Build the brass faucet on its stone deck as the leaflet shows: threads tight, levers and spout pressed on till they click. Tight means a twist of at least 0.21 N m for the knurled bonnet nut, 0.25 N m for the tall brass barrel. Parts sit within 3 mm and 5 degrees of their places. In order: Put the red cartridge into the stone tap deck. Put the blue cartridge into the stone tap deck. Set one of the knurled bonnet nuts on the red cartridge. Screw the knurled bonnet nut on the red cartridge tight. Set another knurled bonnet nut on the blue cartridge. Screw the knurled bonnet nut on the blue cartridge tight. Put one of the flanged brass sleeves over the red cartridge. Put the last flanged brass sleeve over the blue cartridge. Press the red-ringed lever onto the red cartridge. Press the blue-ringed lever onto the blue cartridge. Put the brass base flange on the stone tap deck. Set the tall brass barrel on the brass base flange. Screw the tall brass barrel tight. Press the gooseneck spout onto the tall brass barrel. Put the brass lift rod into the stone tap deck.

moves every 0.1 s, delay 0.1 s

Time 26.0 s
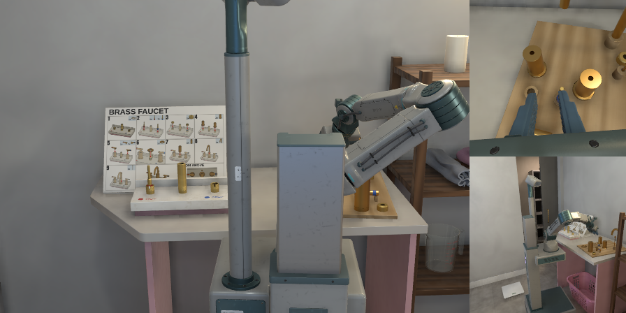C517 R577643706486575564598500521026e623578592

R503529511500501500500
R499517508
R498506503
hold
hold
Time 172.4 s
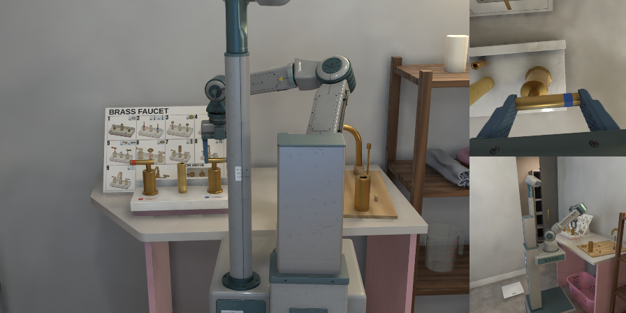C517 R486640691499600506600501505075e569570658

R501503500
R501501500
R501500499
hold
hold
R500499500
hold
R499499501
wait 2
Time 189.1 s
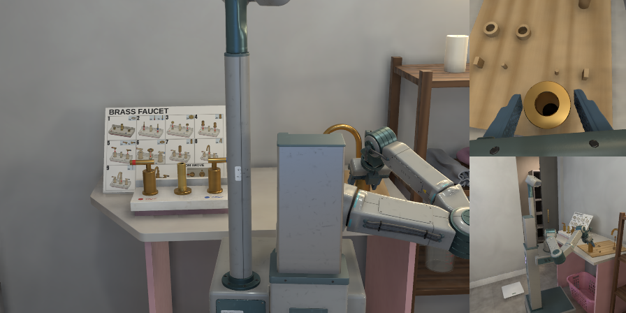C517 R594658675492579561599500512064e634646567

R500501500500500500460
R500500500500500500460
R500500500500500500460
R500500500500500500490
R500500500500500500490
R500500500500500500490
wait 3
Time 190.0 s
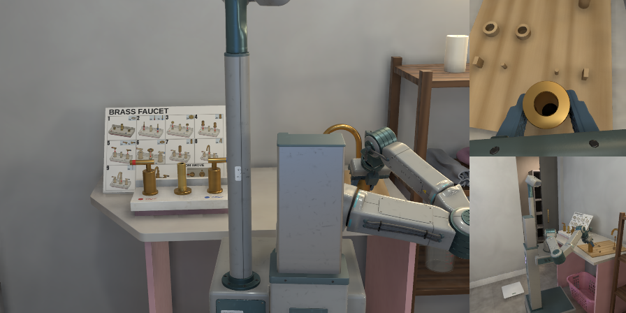C517 R594658676492579561599500512045e634646567

hold
R493485501500498500500
R484471502500497500500e507477514
R471464504500495500500e509468523
R460463504501494500500
R453465505501494499500
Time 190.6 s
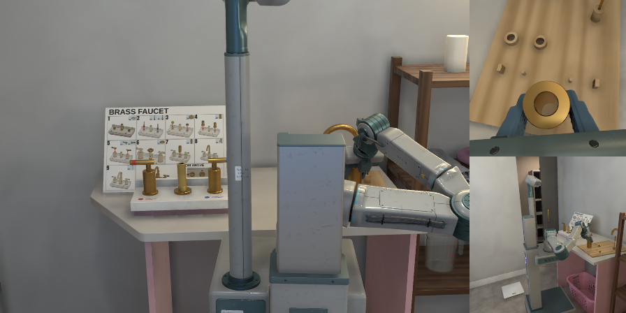C517 R583645677488579560598500519045e637633576

R450469506501494500500e503464543
R449473507500493500500e501467547
R449474507500493500500e497464547
R448474507501494500500e492461547
R447476507501494500500e488461547
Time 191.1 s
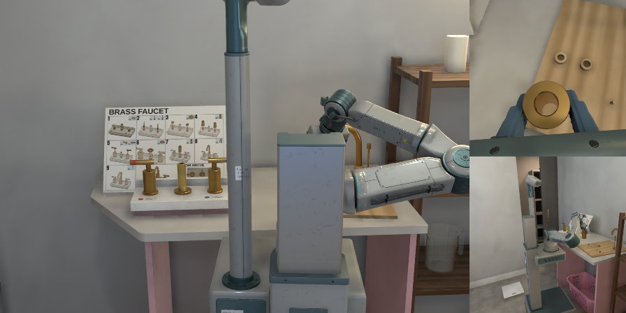C517 R556631680482579559595500530045e636613600

R447477507500494500500e484460546
R447478507500494501500e479462545
R446479507501493501500e474464543
R446480507501493500500e470465543
R446481506500494500500e467467542
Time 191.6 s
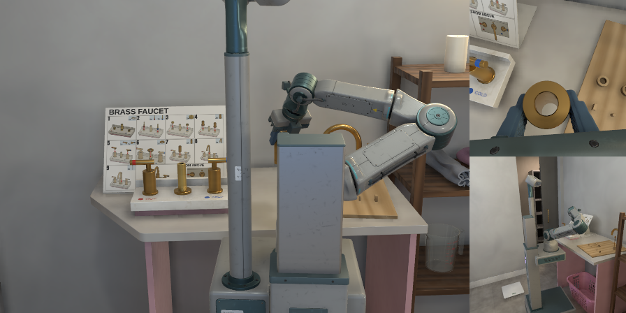C517 R527620683475579557591500541045e623592624

R446482506500494500500e464469539
R445483507501494500500e462471535
R445484507501493500500e459474533
R444485507501493501500e458477531
R445487507500494501500e456479528
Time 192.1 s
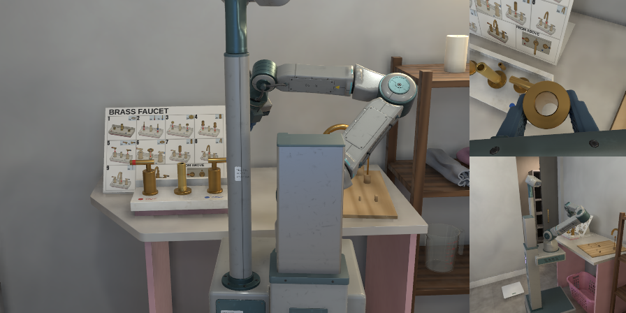C517 R497612686469579553586500551045e602577642

R444490507500494500500e454481526
R444492507501494500500e453485525
R444495507501494501500
R445501507500494501500
R450511506500494500500
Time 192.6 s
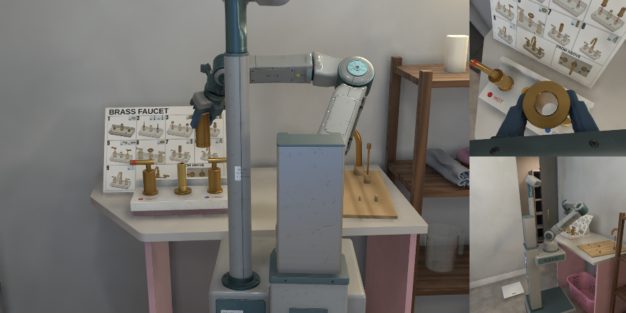C517 R466610689463579549580500560045e576570655

R458520506501494500500e466506521
R476526504501495501500
R491526502500497501500
R500516500
hold
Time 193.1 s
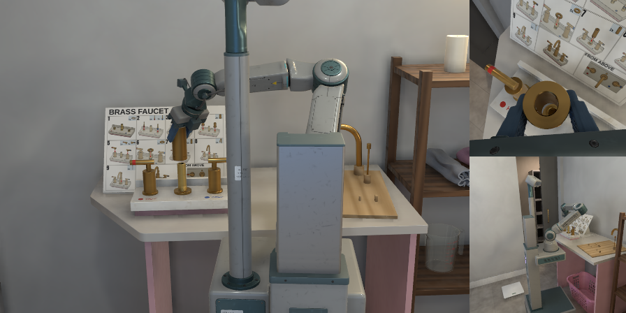C517 R454622691459578547575500566045e566573662

hold
hold
hold
R501499499
R501500500
R502501501
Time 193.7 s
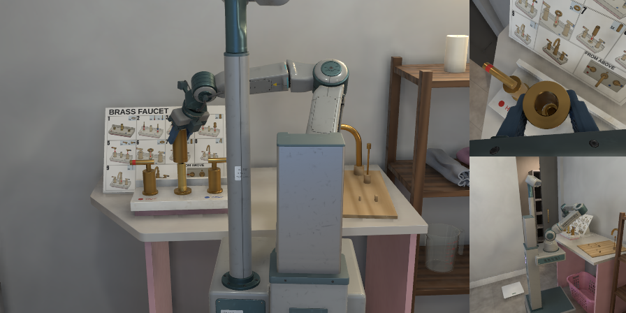C517 R454622691459578547576500566045e566573662

R502503501
R502504500
R501504500
R501504499
R500504499
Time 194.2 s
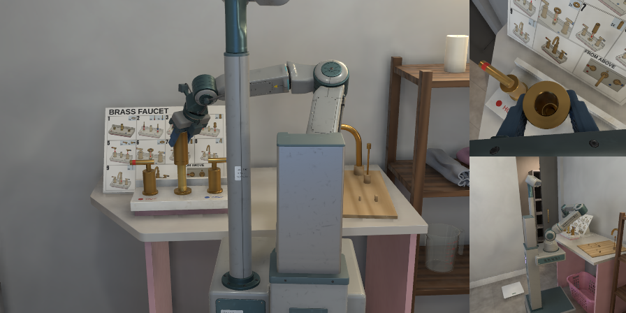C517 R454625691459578547576500566045e566574662

R500503499
hold
R501499499
hold
hold
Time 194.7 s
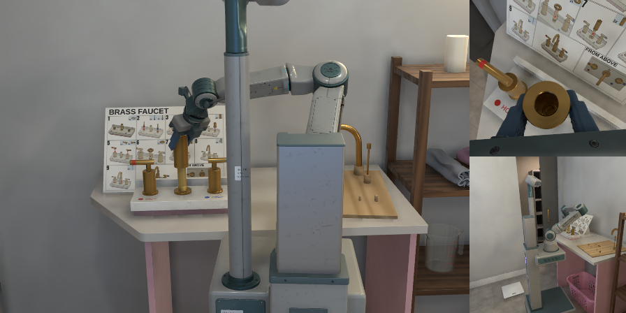C517 R454627691459578547576500566045e566574662

R501507500
R501517500e499507505
R501526499e498511508
R500528499e497511508
R501526499e496509507
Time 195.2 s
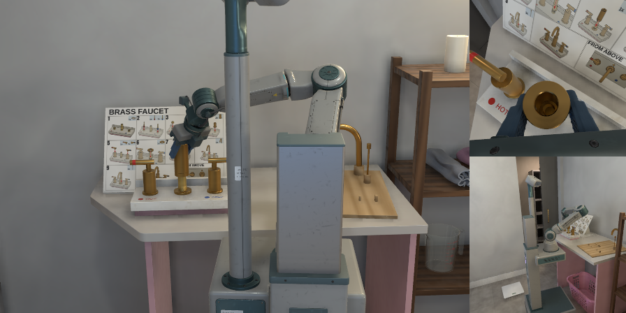C517 R454637691459578547576500565045e565578665

R501522499e497508506
R501516499
R501510499
R501504499
hold
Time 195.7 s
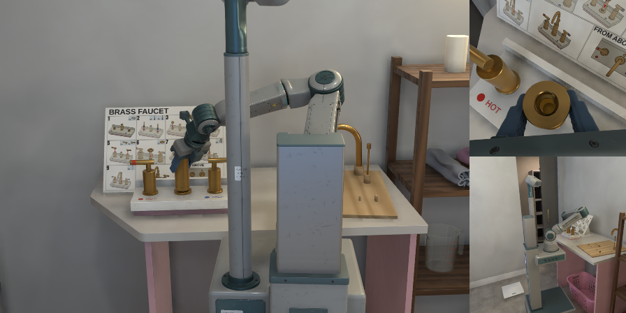C517 R454645691459578547575500566045e564581668

R501500499500500500500
hold
R501502499500500500512
R501501499
hold
R500499500
hold
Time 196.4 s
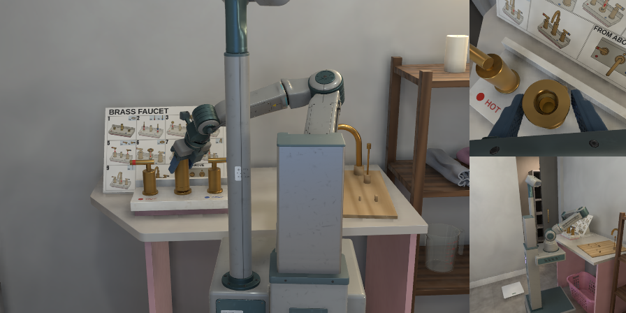C517 R454645691459578547575500566057e564581668

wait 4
R501499500494500495504
R502497500489500490500
R501496499486500488500
R501495498486500488500
R501495498486500488500
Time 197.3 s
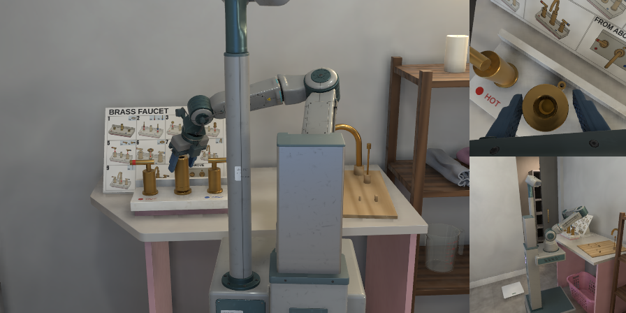C517 R455644691471589534575500566061e558580668

R501495497486500488500e480507508
R502495497486500488500
R502495498486500489500
R502494498486500489500
R502495498487500489500
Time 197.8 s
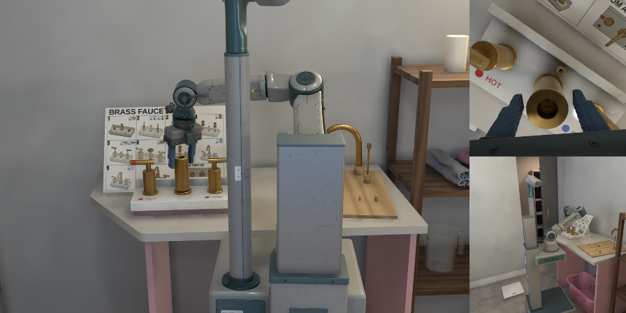C517 R456641690491599510575500566061e547583671

R501497499492500493500
R500499500497500497500
hold
hold
R500504500501500500494
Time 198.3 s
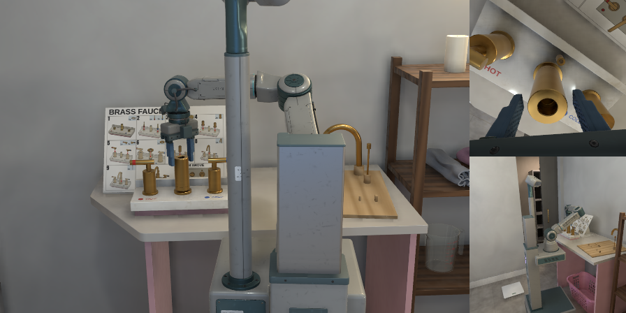C517 R456640689500600500575500566061e542584672

R501507500501500501475
hold
R500504500
hold
R500504500500503500500
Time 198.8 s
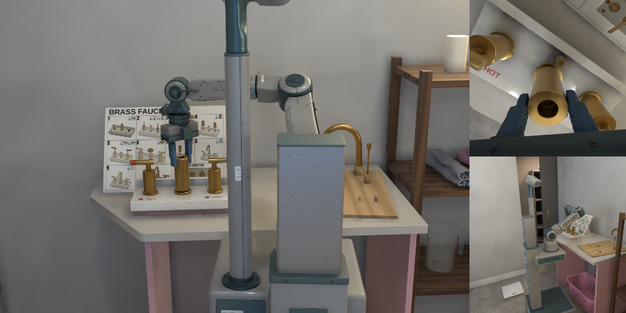C517 R456641689499600501575500566045e543584672

R501504500500514500500
R501504500500527500500
R501504500499539500500e499491495
R500504500499546500500e498490494
R500505500499548500500e498487492
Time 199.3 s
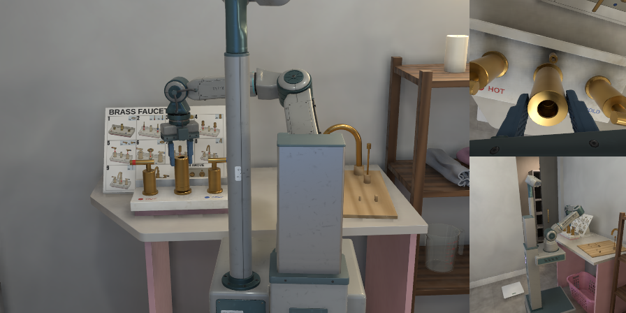C517 R456641689500600501598500519045e542579670

R500505500500549500500e497486491
R500505500500549500500e497486490
R500505500500549500500e496486489
R500505500500549500500e495486489
R500505500500549500500e495486489
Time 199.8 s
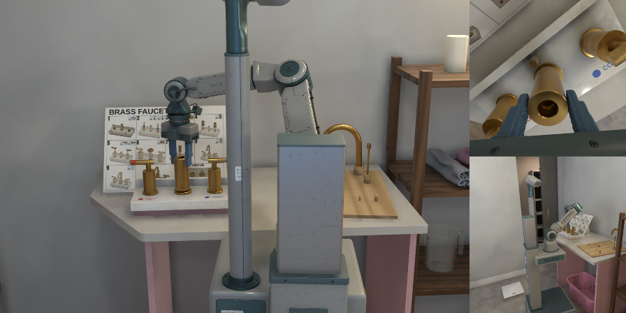C517 R456641689500600501577501436045e540571664

R500505500500549500500
R500505500500547500500
R500505500500538500500
R500505500500526500500
R500505500500514500500
